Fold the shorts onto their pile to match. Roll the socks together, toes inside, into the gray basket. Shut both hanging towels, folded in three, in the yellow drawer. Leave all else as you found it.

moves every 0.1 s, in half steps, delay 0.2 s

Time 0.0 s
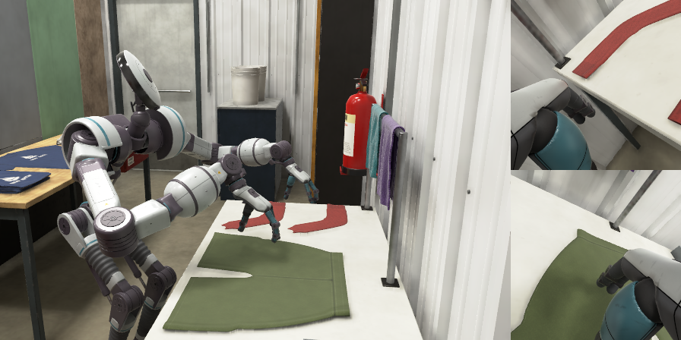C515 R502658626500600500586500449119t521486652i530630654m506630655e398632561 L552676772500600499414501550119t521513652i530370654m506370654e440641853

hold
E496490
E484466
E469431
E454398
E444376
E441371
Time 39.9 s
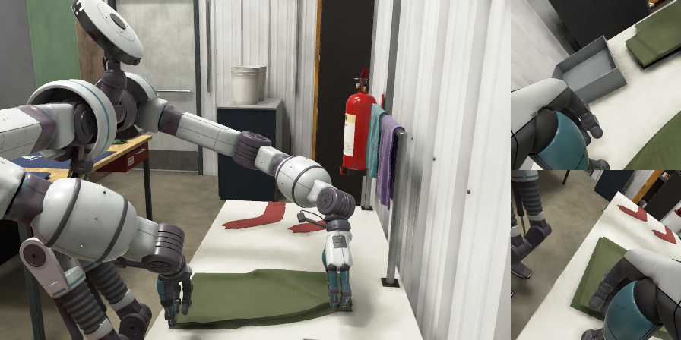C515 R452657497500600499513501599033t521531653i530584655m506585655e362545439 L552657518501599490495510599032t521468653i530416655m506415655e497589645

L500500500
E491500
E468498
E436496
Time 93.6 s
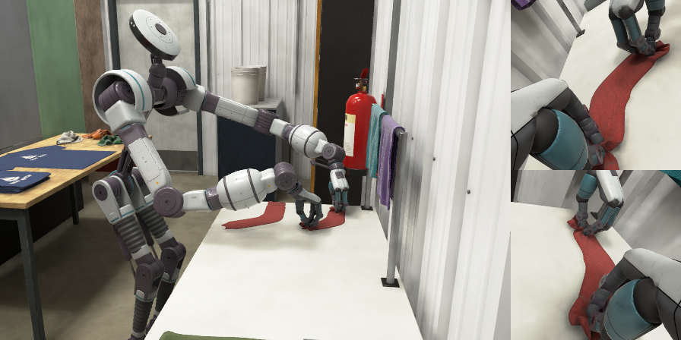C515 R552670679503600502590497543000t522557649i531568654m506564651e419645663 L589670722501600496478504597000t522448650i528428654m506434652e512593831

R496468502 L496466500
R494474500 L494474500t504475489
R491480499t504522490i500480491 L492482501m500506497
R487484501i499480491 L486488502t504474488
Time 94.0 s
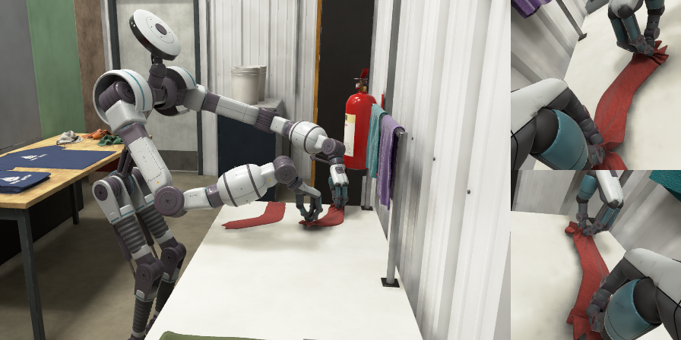C515 R551664679503600501590497543000t521558649i530568654m506563651e420644661 L589663722501600496478504597000t521448651i526428655m506434652e512591833

R479486502m500496498 L476488503i503524490m501507497
R469488504 L465488505e497486529
R457488507i500479491 L455488505
R447490508m501496498 L448490506t503475489i495521491
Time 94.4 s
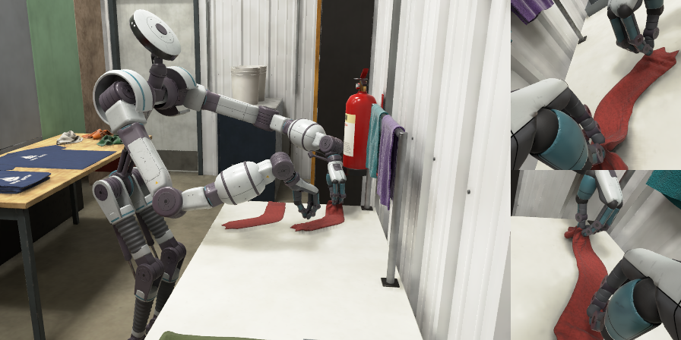C515 R548660679503600501590497543000t520558650i528569654m506563651e419644660 L585660723501600497478504597000t523447651i532430655m506436652e512589837

R441492509t505522489 L442492506t504478490
R438494508 L438494508m500504498
R437494508 L437494508t505478490i495522491m500505498
R437498508t504516492i502483493m500498499 L438498508i495522490e489490537
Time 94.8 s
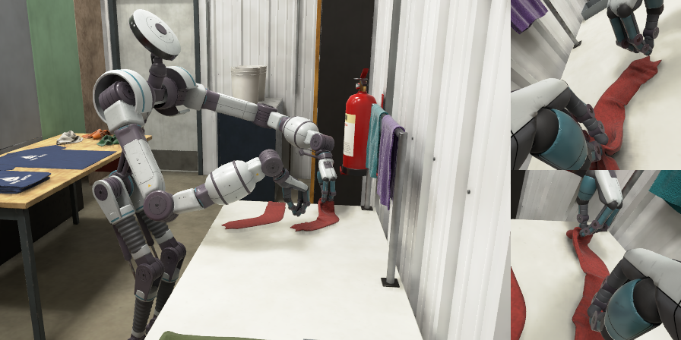C515 R538658681503600501590497543000t520558650i527569654m506563652e411647658 L575658724501600497478504597000t521443650i534431655m507437651e510587845

R438500508501498502500t503509496i502488496m500500501 L440500507t505477489e490490534
R443500508t501502499i501493498m499503502 L439500505i496523490m500506498e490492530
R442502506t500495501i500498500m499505502 L440502507
R443502508t500492501i500501500m499506502 L442500506
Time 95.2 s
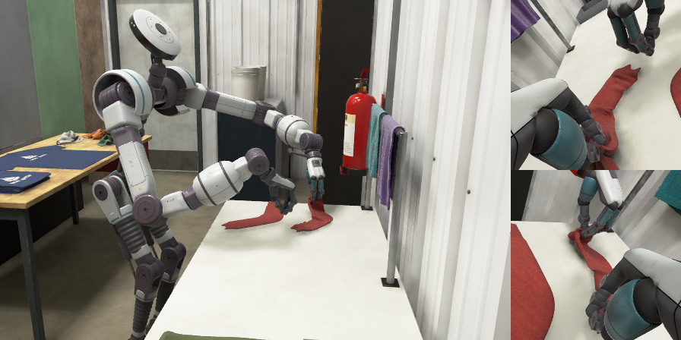C515 R525658682503600501590497543000t521557650i530568654m506564652e401651656 L562658726501600496478504597000t518443650i530430655m506437652e508585853

R443502508m500504501 L443502508t504477489m501506497
R444502505t501501499i500498499m500499500 L445502507
R447500507t502516494i500489495m501494497e454512499 L447502507
R448502506t500494502i500500501m500498500e458512502 L448502506
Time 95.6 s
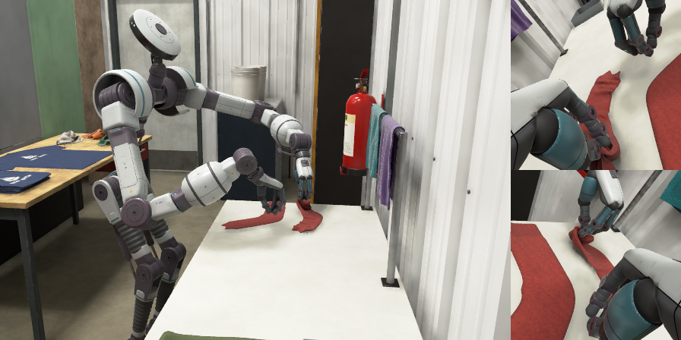C515 R513658684503600501590497543000t521550651i530569654m505569654e391654655 L550658727501600496478504597000t521441649i537435654m506437652e505585859

R451502507t499493503i500500502m500498501 L452502504
R455502505 L455502507
R457502507t500499501i500498500 L459502506
R461506505t501501500 L461504505e494496513
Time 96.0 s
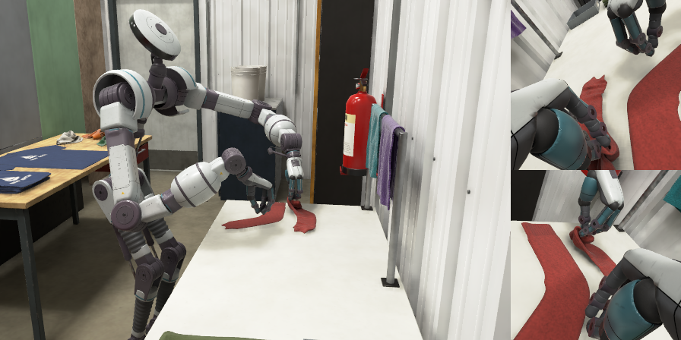C515 R503658685503600501590497543000t521547652i531568655m505566654e381656655 L540658728501600496478504597000t521441649i537435654m506437653e503585863

R465508504t501502500i500498499 L465508504
R467512503 L467510505
R469514504t500502501 L469514504
R472516505t500503501i499499500 L471516503
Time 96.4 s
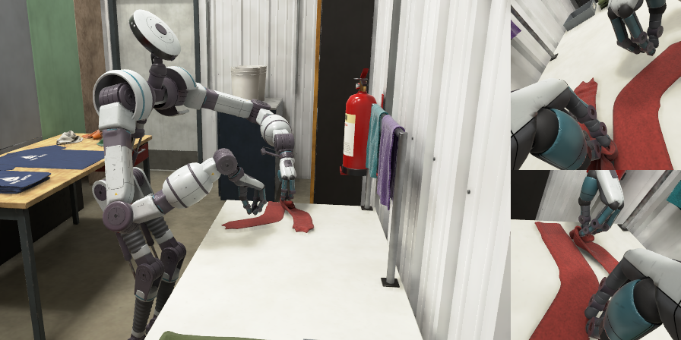C515 R495659686503600501590497543000t521548652i531565655m505565654e374657654 L532659729501600496478504597000t521441649i537435654m506437653e502585866

R476516503 L475516502
R484510502t502513495i499490496m501495498 L484510502
Rt503519492i499486494m501493497
Rt503519492
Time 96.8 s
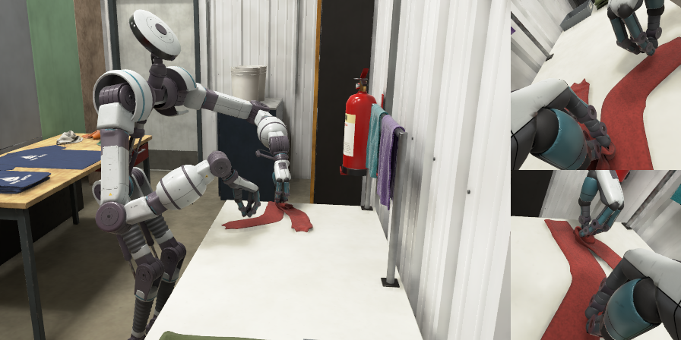C515 R490662687502600502590497543000t521550654i530565655m505564654e367658654 L527662730501600496478504597000t521441649i537435654m506437653e500587868

Rt502514494i500489496m500497498
R500500500t501507497i500494498m500499500
R506498498500498500500t501502498i500498499m500503500
R517494493500492500500t500487501i501513502m500510501
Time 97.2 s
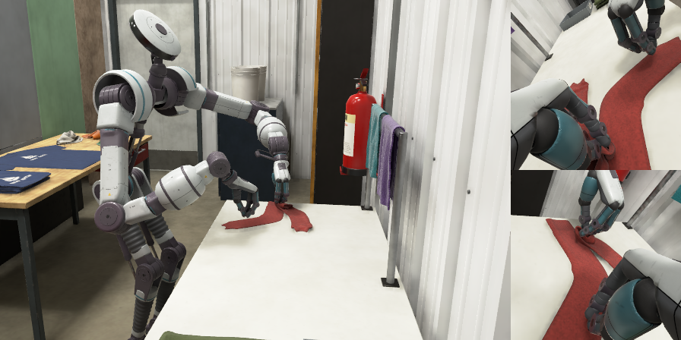C515 R489662687502600502590497543000t521552652i531564654m506561653e366658654 L527662730501600496478504597000t521441649i537435654m506437653e500587868

R530490490500486500500t500471502i502528502m499532502
R536490488502484499500t500464501i500535501m500535501
R539490489502484499500i499523499
R539490489502482499500t500488499i499512498m501511499
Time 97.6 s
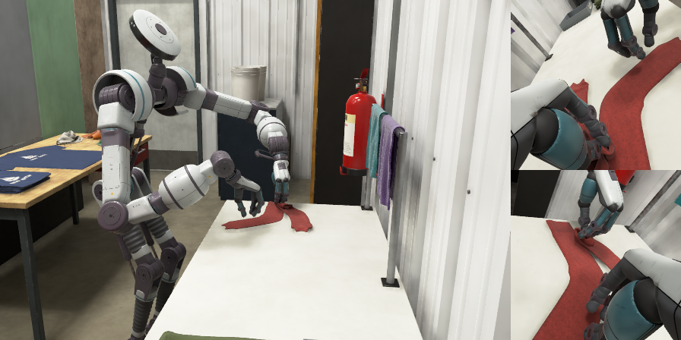C515 R493661685502600502587497549031t520532654i532584657m505583655e370656652 L527662730501600496478504597000t521441649i537435654m506437653e500587868

R542490487499480498500i499504499m500504500
R545492484499478498500t501499500
R550492484502476499500t501501500i499500500
R552492485502474499500
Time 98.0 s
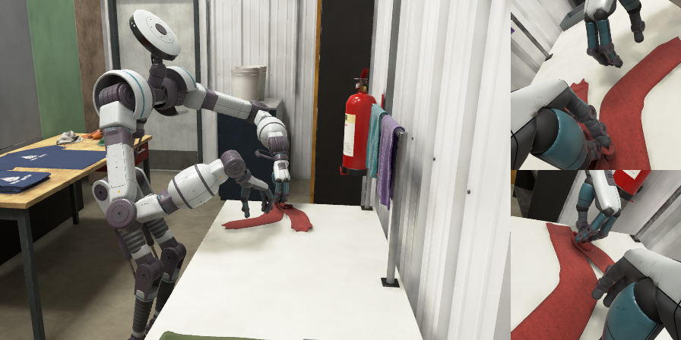C515 R501659683503600502580496560067t520514653i530601655m506601654e379653649 L527662730501600496478504597000t521441649i537435654m506437653e500587868

R555494486502474499500
R558496487499472498500e568476498
R560496489499472498500
R561498490502470499500
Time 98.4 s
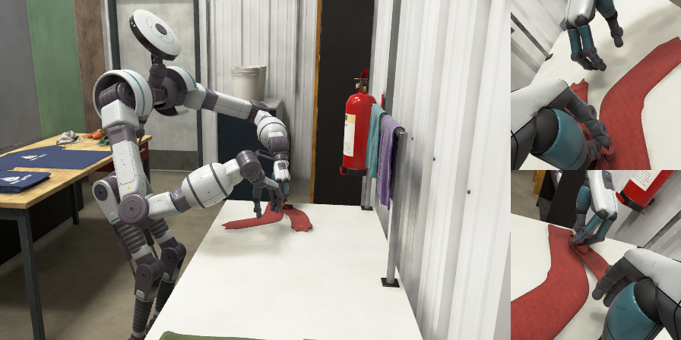C515 R512658680503600504567495574066t521515653i530601655m506601654e391648645 L527662730501600496478504597000t521441649i537435654m506437653e500587868

R561500490502470499500
R560502493500470500500
R559504496499472498500
R559506496499472498500
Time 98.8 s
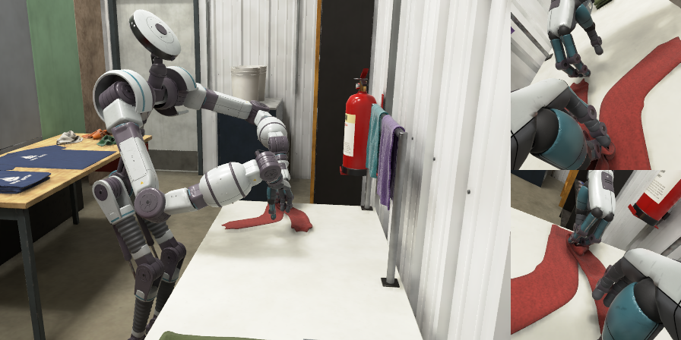C515 R524658678502600505550494587066t521515653i530601655m506601654e406642646 L527662730501600496478504597000t521441649i537435654m506437653e500587868

R555512497500474500500
R550512497498476501500
R542514498498478501500
R536514498499480498500
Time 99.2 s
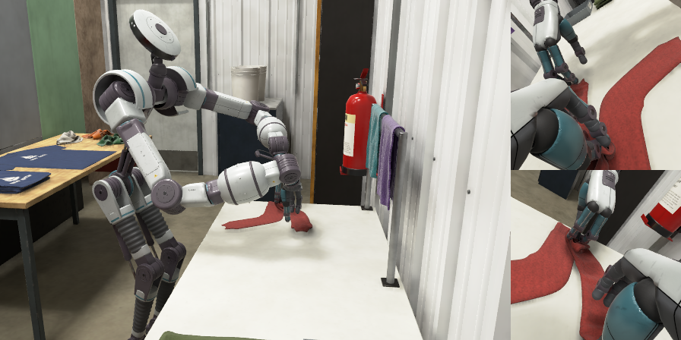C515 R536659677501600506532494595066t521515653i530601655m506601654e421634648 L527662730501600496478504597000t521441649i537435654m506437653e500587868

R530514499499480498500
R525516498499482498500
R521518498498484501500
R514528498498486501500
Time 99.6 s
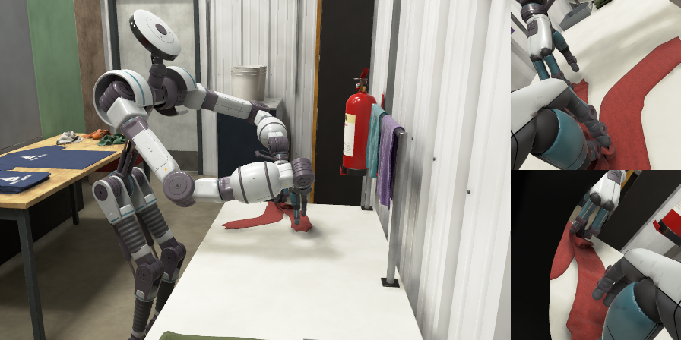C515 R543662677501600506517494598066t521515653i530601655m506601654e432627651 L527662730501600496478504597000t521441649i537435654m506437653e500587868

R510532498500490500500
R504534500
R500528500
R499520498
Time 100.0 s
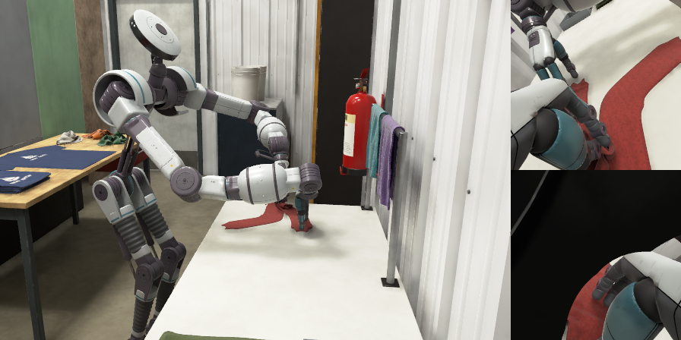C515 R546668677500600506509494599066t521515653i530601655m506601654e438624653 L527662730501600496478504597000t521441649i537435654m506437653e500587868

R500516500
hold
hold
Rt500500501
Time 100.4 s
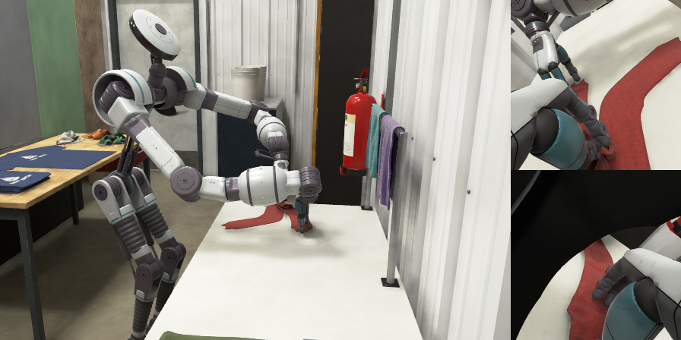C515 R546670677501600505509495599066t521515653i530601655m506601654e438624654 L526662730501600496478504597000t521441649i537435654m506437653e500587868

hold
Rt500502501i500499500m500499500
hold
R498514501t500508500i500495500m500498500
R499514503t501518498i500489499m500494499
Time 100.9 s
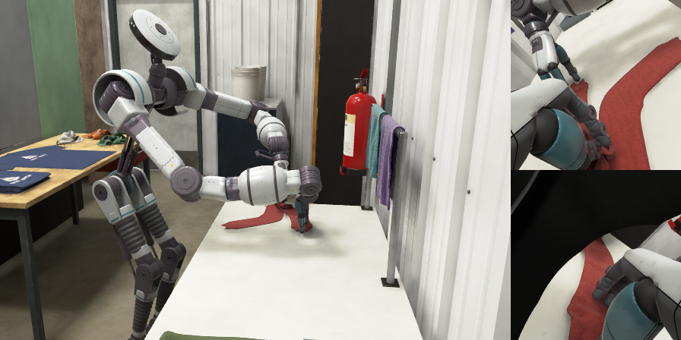C515 R546670677500600504509496600066t522515653i530601655m506601654e438624654 L526662730501600496478504597000t521441649i537435654m506437653e500587868

R500514504t501524496i500486498m500492498
R500512506t502531494i500483497m500490498
R500512506t502524495i500486498m500490499
R500508506t501509499i500493499
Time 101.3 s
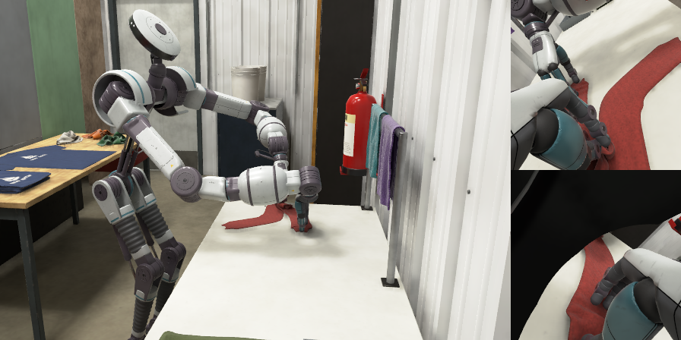C515 R546671677500600504509496600040t522531651i529588653m506594653e438624654 L526662730501600496478504597000t521441649i537435654m506437653e500587868

Rt500498502i500498501m500495501
R499506503t499493503i500501501
Ri500502501m500498501
R501506502t499493502i500503501
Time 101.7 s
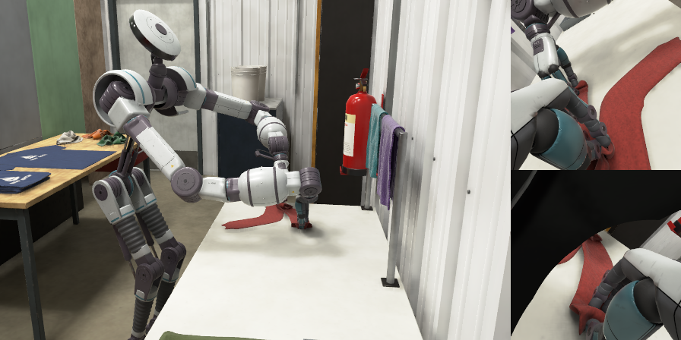C515 R546671679500600506509494599016t523545649i529578652m506585653e438625655 L527662730501600496478504597000t521441649i537435654m506437653e500587868

R501508502t499489503i500505502m500501501
R499508503t499489503m500500501
R499508503t498492503
R501510502t499493502m500501500
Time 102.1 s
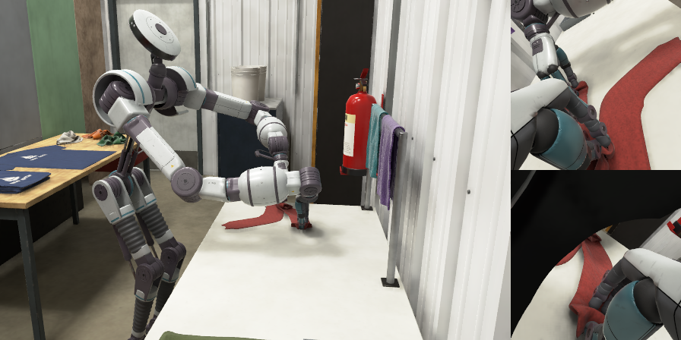C515 R546671679501600506509494599021t523541651i529581654m506584654e438625655 L527662730501600496478504597000t521441649i537435654m506437653e500587868

R501510502t500502500i500496499m500498499
Rt501513497i500488497m500494498
R499510503500500500500t502524492i500482494m500491497
R500510506t502526490i500483494m500491497
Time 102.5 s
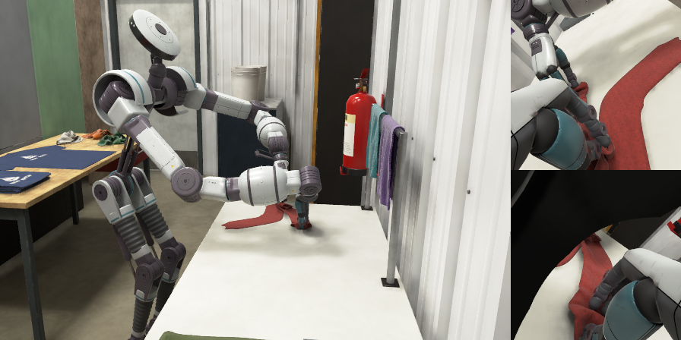C515 R546671680500600505509495599022t522540652i529581654m506583654e438625656 L526662730501600496478504597000t521441649i537435654m506437653e500587868

Rt502518493i500488496m500493498
R500504504i500488496
R500504504t502518493i499487496m501496500
R500506506t502519492i499485495m501496500
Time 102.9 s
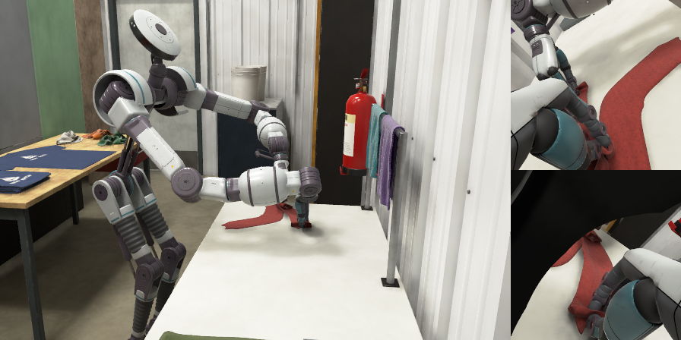C515 R546671680500600505509495599000t523552649i530572652m506573651e438625656 L527662730501600496478504597000t521441649i537435654m506437653e500587868

Rt502520492i499484495m500495500
R502506506t502521491i500483494m500495499
Ri500482494
Rt502523490m500495498
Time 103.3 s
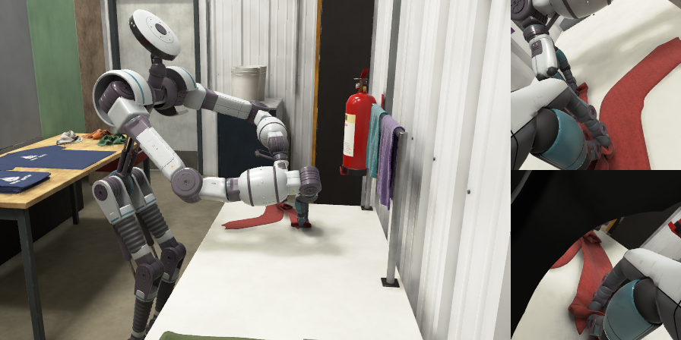C515 R546671681500600505509495599000t523552650i529572653m506570652e438625656 L526662730501600496478504597000t521441649i537435654m506437653e500587868

Ri500482493m500495498
Rm500495498
Rt503524489i499481493
R499508503m500494498
hold
Rt503525489
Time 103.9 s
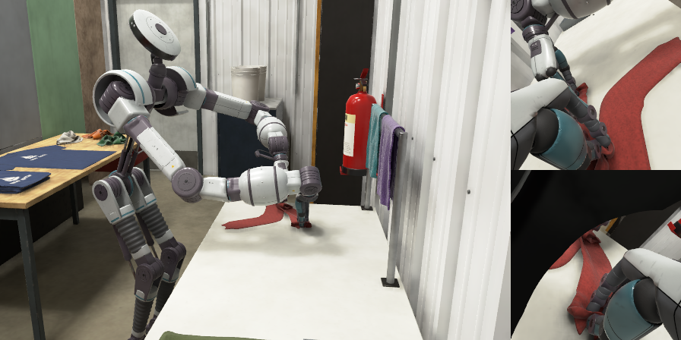C515 R546671682500600506509494599000t522552650i530570653m506569652e438625656 L527662730501600496478504597000t521441649i537435654m506437653e500587868

R501506502i500481492m501494498
R500500500500502500500t503526489 L502496499
R500492500500504500500 L502492499502500499500
R499482498i498480492 L503488501503500501500
R497476499500504500500t503526488m500493497 L500486500503500501500
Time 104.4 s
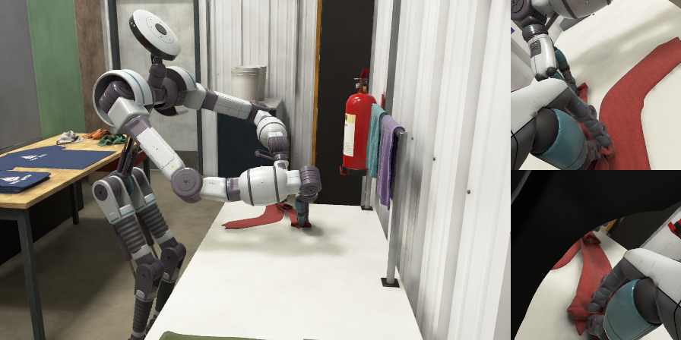C515 R546671682500600506509494599000t522552651i531570654m506569652e438626656 L527662730501600496478504597000t521441649i537435654m506437653e500587868

R497474499500506500500 L503486501503500501500
R496476500500506500500i499479491 L502488499
R497476497500504500500m501493497 L504486500503500501500
R494474496500506500500 L504484500504500500500
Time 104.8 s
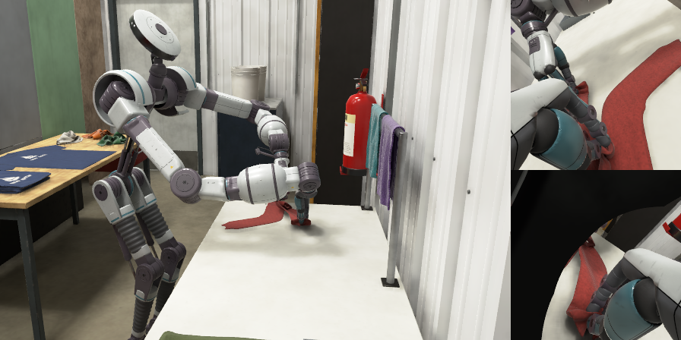C515 R546667682500600506512494599000t522552651i530570654m505568653e437626655 L527659730500600498478502598000t521441649i537435654m506437653e500586868

R492470497500510500500 L504482500504500500500
R488468496500514500500t503527488 L504480500505500502500
R479464496500518500500 L507476501507500501500
R470460495500520500500 L511472500510500503500
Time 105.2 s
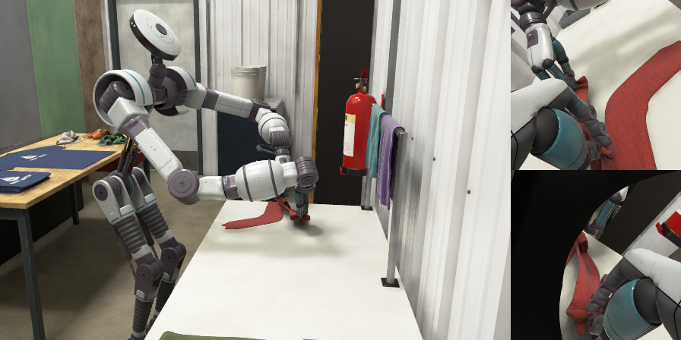C515 R545661681501600505517495598000t522552651i531570654m506568653e435626653 L528656730500600500478500598000t521441649i537435654m506437653e501584867

R461456494500522500500m500492496 L512472502510500503500
R455456495502524499500 L512472504510500503500
R448464495503526501500 L513474506512500502500
R445470498503526501500 L510476504512500502500
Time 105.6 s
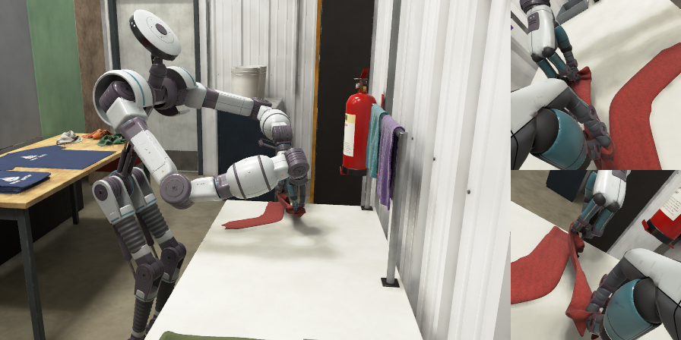C515 R539653680502600504530495595000t522553651i531570654m506569653e428630649 L530651731499600506478494597000t521440649i537435654m506437653e503581865

R445480503501524502500 L506486504510500503500
R446490505500524500500 L504496505510500503500
R445498507500526500500 L500500506510500503500
R443502508500526500500 L497502508510500503500
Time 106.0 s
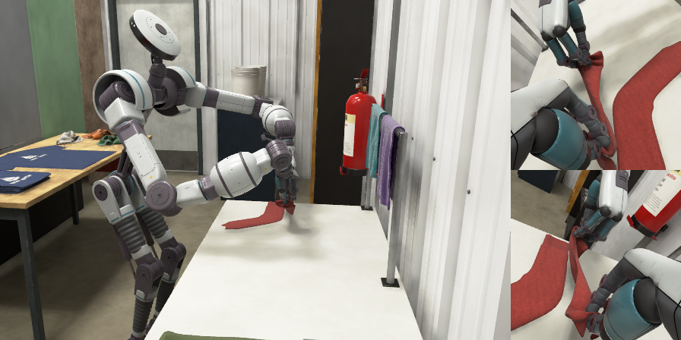C515 R529646679503600505547495588000t522553651i531570654m505568653e416636645 L531646732497599513478487597000t521440649i537435654m506437653e506579862

R441500509501524502500 L496502510509500501500e506488493
R442500511501524502500 L495502509509500501500
R445500509500524500500 L494500507509500501500
R449502508502522499500 L493504505508500503500
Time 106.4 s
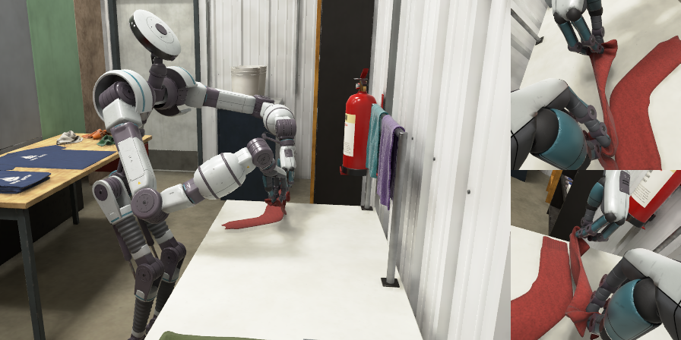C515 R517646681503600504562495578000t522553651i531570654m505568653e403642644 L531647734496598519478480596000t521440649i537435654m506437653e507577860

R453502506500520500500 L494504502508500503500
R459504506501518502500 L496504502507500501500
R465504510501514502500 L496506500504500500500
R470508510501512502500 L494510500504500500500
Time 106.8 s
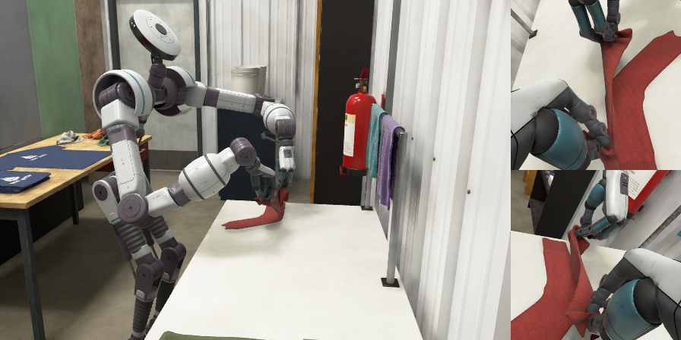C515 R507646683504600503574494567000t522553651i531570654m505568653e390647643 L530647736494597524479475594000t521440649i537435654m506437653e508576859

R471512509500510500500 L494512500504500500500
R475514508500510500500e467516514 L494512500504500500500
R475516508500510500500 L496514500
R479514511500510500500 L496516500503500501500
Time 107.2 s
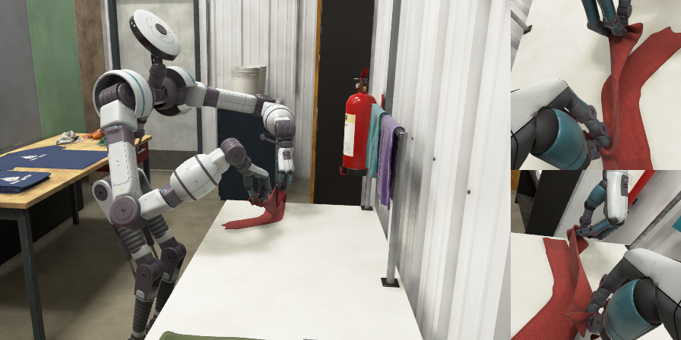C515 R500647685504600503580495560000t522553651i531570654m505568653e383649644 L529649736494596528479472594000t521440649i537435654m506437653e509577857

R480516510498508501500 L494516500503500501500
R484514509500506500500 L494514500503500501500
R491508504500504500500
hold
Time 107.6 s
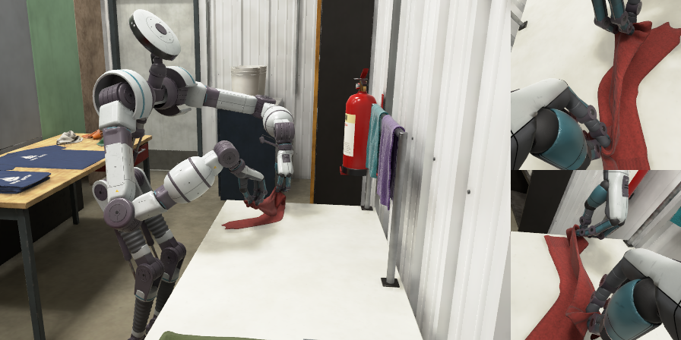C515 R496651686504600503584495554000t522553651i531570654m505568653e377652647 L528651736494595530479470593000t521440649i537435654m506437653e509578856

R500500500
hold
hold
hold
hold
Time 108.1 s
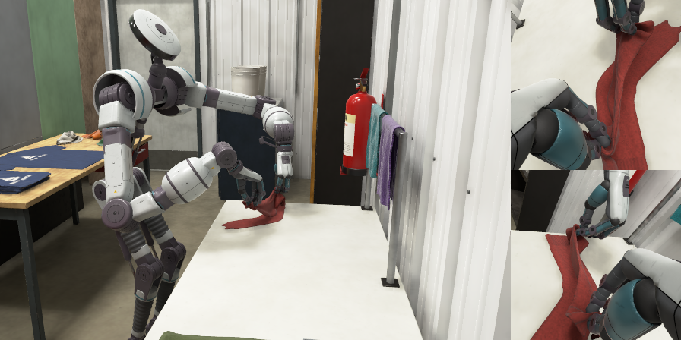C515 R494652687504600503585495553000t522553651i531570654m505568653e375653648 L527652736493595530479469593000t521440649i537435654m506437653e509578856

R497500499 L498500501
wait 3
R494506500501502497500 L496506500
R487514501503504497500 L494512500497500499500
R481520501502506495500 L489516500
